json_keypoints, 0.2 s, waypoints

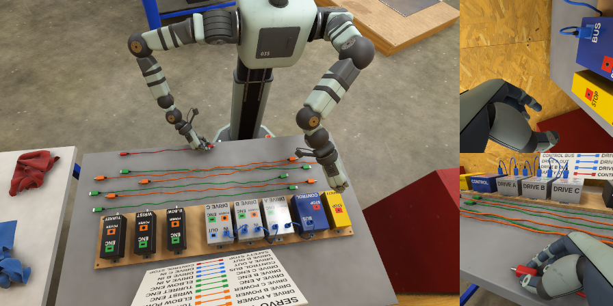R 310 -278 832, 0 74 -67, 100 0 0, 1, tips 13 29 104, 14 50 105, 5 37 60, -8 34 53. L 622 143 1033, 5 66 -75, -100 7 0, 20, tips 12 -16 104, 12 -63 106, 5 -36 62, -8 -34 56. Base. Camera 880 -292 1778, -48 10 -87, 12 99 4
{"right": {"points": [309.8, -367.1, 913.2, 298.9, -278.3, 832.5, 320.2, -278.3, 832.5], "thumb": [12.9, 29.4, 103.8], "index": [14.0, 50.1, 105.1], "middle": [5.3, 36.6, 59.7], "ring": [-8.4, 33.9, 53.0]}, "left": {"points": [616.3, 63.7, 1122.7, 601.9, 144.5, 1032.9, 642.2, 141.6, 1032.9], "thumb": [12.5, -16.5, 104.3], "index": [12.4, -62.9, 105.6], "middle": [5.1, -36.2, 61.8], "ring": [-8.3, -33.8, 55.6]}, "base": [0.0, 0.0, 0.000]}

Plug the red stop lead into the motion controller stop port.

{"right": {"points": [310.1, -367.2, 913.1, 299.7, -278.3, 832.5, 320.1, -278.3, 832.4], "thumb": [13.7, 39.3, 100.4], "index": [15.3, 39.3, 101.2], "middle": [5.3, 36.6, 57.3], "ring": [-8.4, 33.9, 51.0]}, "left": {"points": [616.2, 63.7, 1122.8, 601.7, 144.4, 1032.9, 642.3, 141.6, 1033.0], "thumb": [12.4, -16.7, 104.3], "index": [12.6, -62.9, 105.6], "middle": [5.1, -36.3, 62.1], "ring": [-8.3, -34.1, 55.1]}, "base": [0.1, -0.2, 0.000]}
